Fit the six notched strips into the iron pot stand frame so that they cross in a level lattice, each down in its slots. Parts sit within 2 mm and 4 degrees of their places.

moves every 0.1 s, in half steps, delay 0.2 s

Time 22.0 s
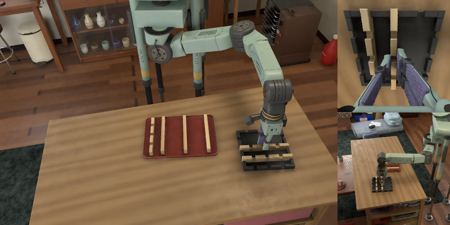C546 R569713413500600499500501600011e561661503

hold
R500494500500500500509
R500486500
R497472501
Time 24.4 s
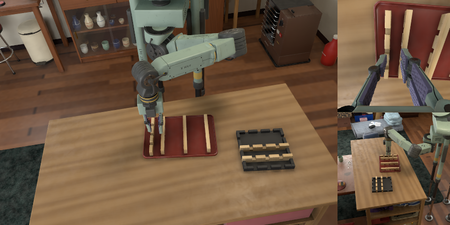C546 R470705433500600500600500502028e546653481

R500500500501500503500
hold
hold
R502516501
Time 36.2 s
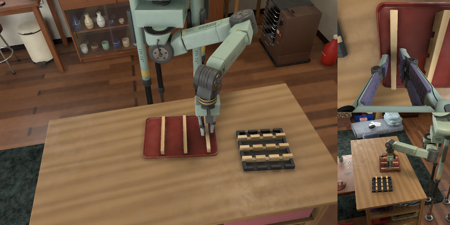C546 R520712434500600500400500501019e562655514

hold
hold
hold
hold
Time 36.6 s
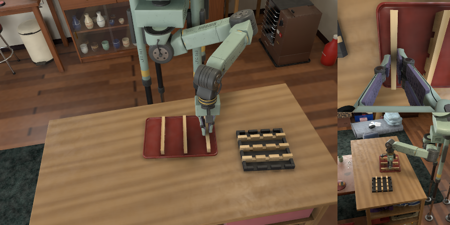C546 R520712434500600500400500501012e562655514

hold
hold
R500488500
R500476500
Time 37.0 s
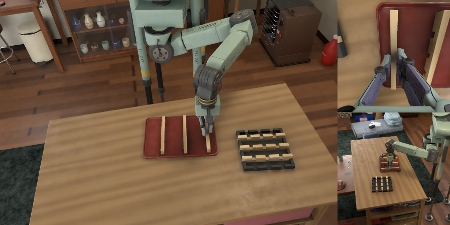C546 R520712434500600500400500501011e562655514

R502464501
R499458502
R499460502
R500470500
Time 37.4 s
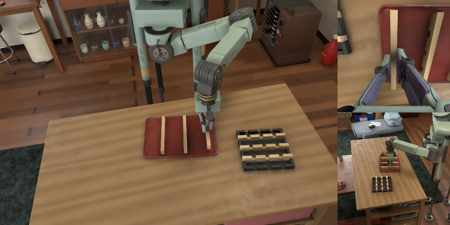C546 R520707434500600500400500501011e561653514

R501484498
hold
R500500500
hold
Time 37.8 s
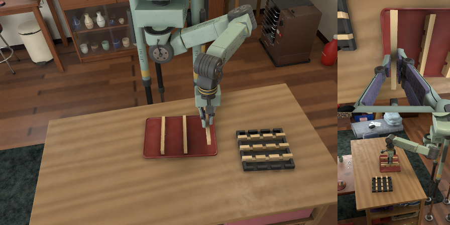C546 R520701434500600500400500501011e560650515

hold
R508498498
R524496493
R556492480
R588490467
R613492458501498498500
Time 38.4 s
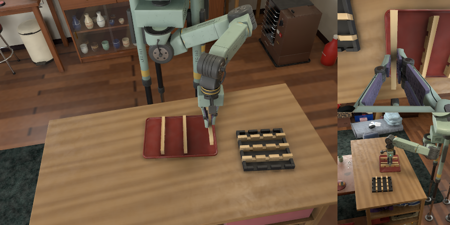C546 R522701433500600500400500501011e560650515

R626496456
R631500454
R631502454
R629508453
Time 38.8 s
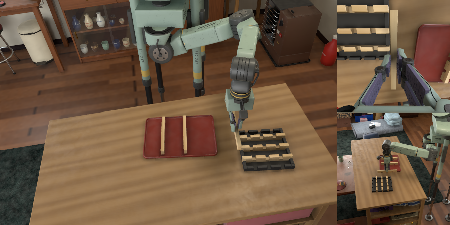C546 R544699425499600501400499500011e561653512

R618514457499498497500
R591522465
R562524477
R533518488
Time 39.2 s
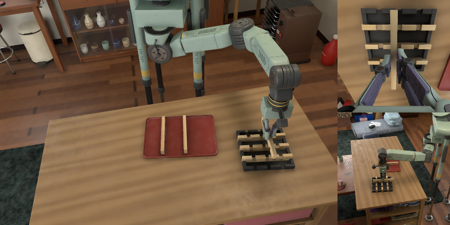C546 R574701415499600501400499499011e560657503

R512510495
hold
hold
hold
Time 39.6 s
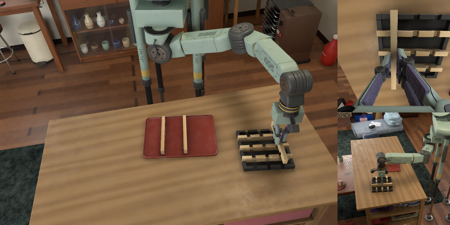C546 R580705413500600501400500499011e559660499

hold
R497506501
R497512501
R499518502
R500520500
R500518500
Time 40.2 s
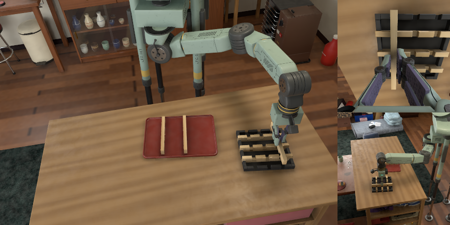C546 R580706413501600500400501500011e559661499

R500514500
R500510500
R500508500
R500504500
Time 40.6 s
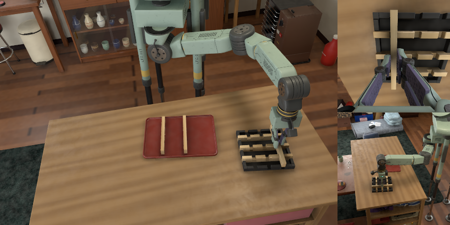C546 R580710413500600501400500500011e560662500

R500502500
hold
hold
R500500500500500500514
R500500500500500500507
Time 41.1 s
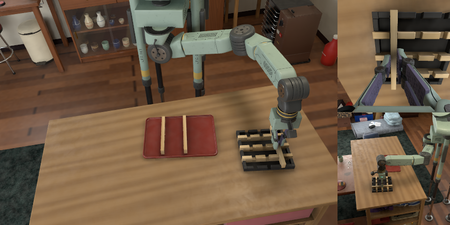C546 R580711413500600500400500500011e560663500

hold
hold
R500498500
R500492500
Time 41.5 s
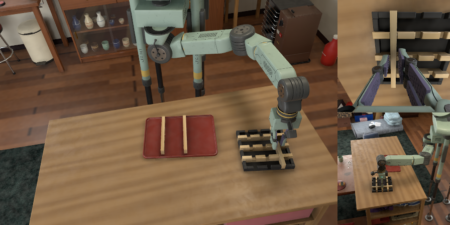C546 R580711413500600500400500500018e560663500

R500488500500500500482
R500492500
hold
hold
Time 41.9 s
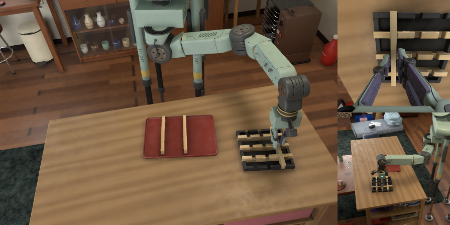C546 R580709413500600500400500500015e560662500

hold
R500510500
R500518500
R500516500
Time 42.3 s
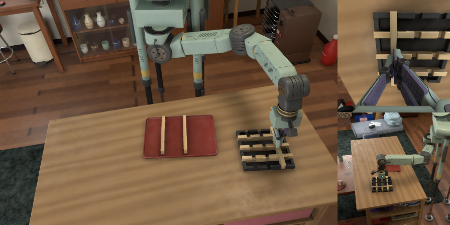C546 R580709413500600500400500500000e560662500

hold
hold
R499494502500500500528
R495484502
R472468506
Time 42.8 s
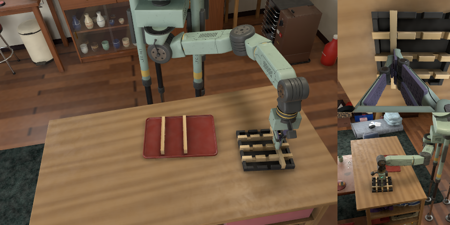C546 R580711413501600500400501500000e560663500

R447460510
R415468516
R387482521
R372492522501502503500
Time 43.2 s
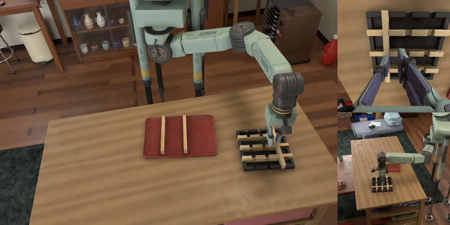C546 R574706414501600500400501500020e560660502

R372498523501502503500
R369500525
R370500526
R370500523
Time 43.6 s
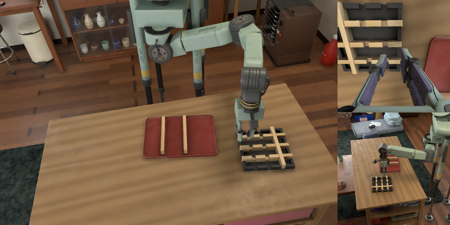C546 R548703419501600500400501501028e561656507

R370502523
R372502522
R378504521499502502500e487504461
R405508517e495526459
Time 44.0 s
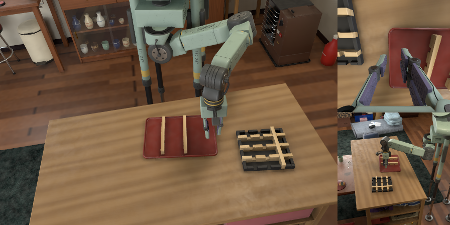C546 R524704423501600500400501500028e558652505

R438510510501500503500e496522469
R468506505e497510485
hold
R498500499
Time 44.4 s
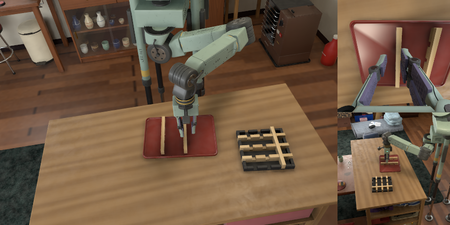C546 R500705428501600500400501501028e556653498

hold
hold
hold
R501512512
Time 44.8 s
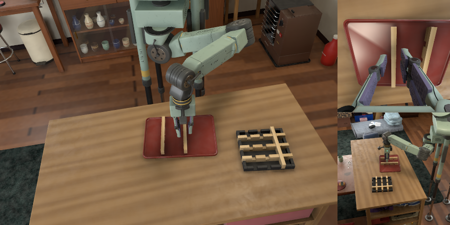C546 R499705428500600500400500501028e556654497

R500524525
R502528530
R501528528
R500522516
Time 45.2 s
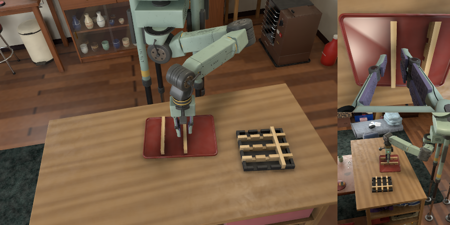C546 R499709431500600500400500501028e557655499

R500514504
hold
hold
R502500501500502500492
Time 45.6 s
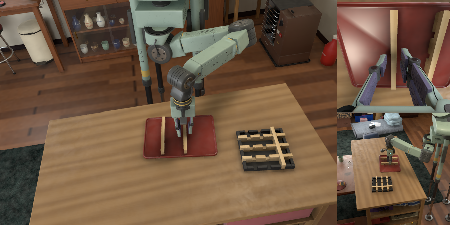C546 R499713434500600500400500501028e559657502

hold
R500500500500500500500
hold
hold
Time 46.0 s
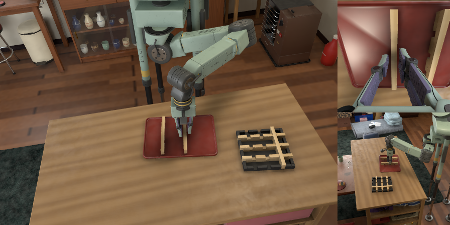C546 R499713434500600500400500502020e559657502

R500500500500500500480
hold
hold
hold
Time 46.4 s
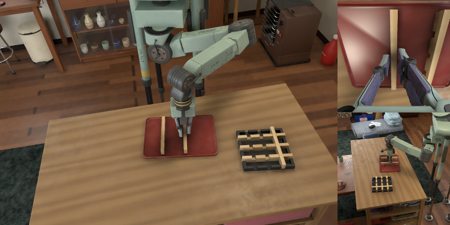C546 R499713434500600500400500502014e559657502

hold
hold
R500498500
R500488500
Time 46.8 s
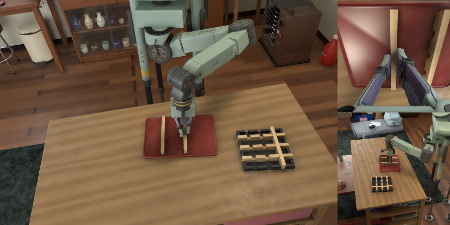C546 R499713434500600500400500502011e559657502

R500476500
R500464500
R500458500
R500460500
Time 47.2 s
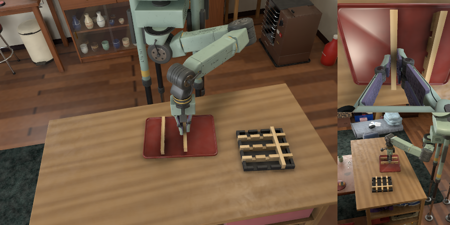C546 R499710434500600500400500502011e559656502

R500468500
R500484500
hold
hold
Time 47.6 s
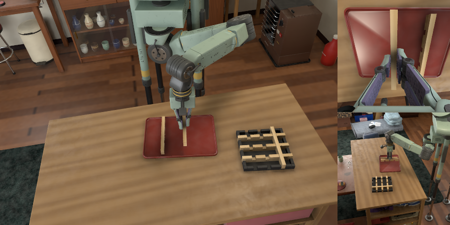C546 R499702434500600500400500502011e558652502

hold
R508498498
R522496493
R551492484
R581490475
R606492466500498500500
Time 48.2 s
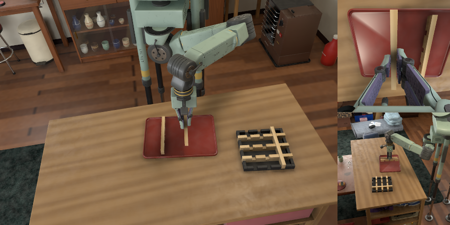C546 R501701434500600500400500502011e558652503

R617496463
R623498461
R620500462
R623500461
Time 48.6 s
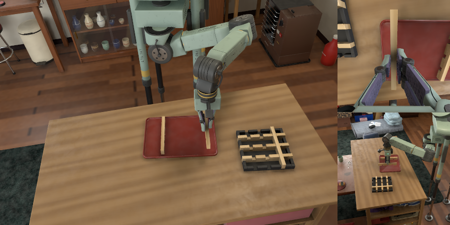C546 R522699427499600500400499501011e560656507

R622502463
R617508463499498497500
R612516465
R586522471
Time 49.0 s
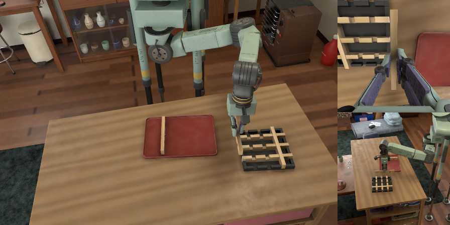C546 R545699420499600500400499501011e561659506

R558524481499500497500
R528518490
R512510495
hold
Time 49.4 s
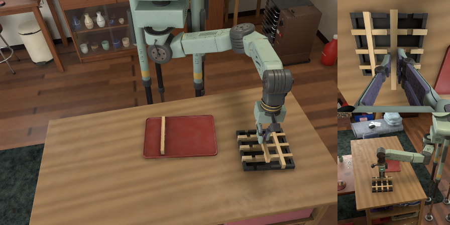C546 R566703413499600501400499500011e560662501

R498500499
hold
hold
R499506502
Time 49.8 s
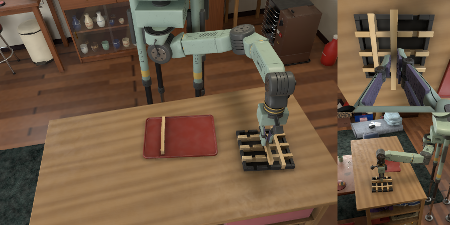C546 R569705413500600500400500500011e560662500

R499512502
R499518502
R500520500
R500518500
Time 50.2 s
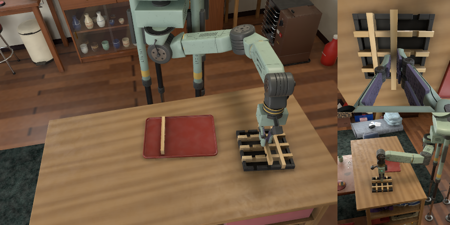C546 R568706413500600500400500500011e561663501

R500514500
R500510500
R500508500
R500506500
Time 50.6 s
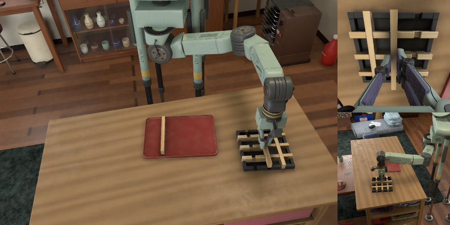C546 R569709413500600500400500500011e561665501

R500502500
hold
hold
R500500500500500500514
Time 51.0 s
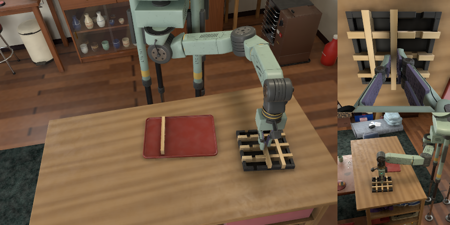C546 R569711413500600500400500500011e561665501

R500500500500500500507
hold
hold
R500496500
R500490500
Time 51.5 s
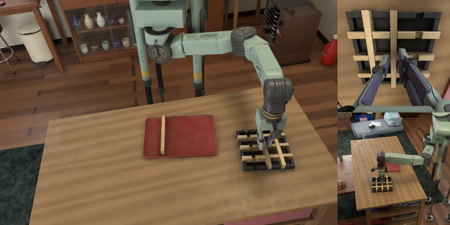C546 R569711413500600500400500500018e561665501

R500488500500500500482
hold
hold
hold
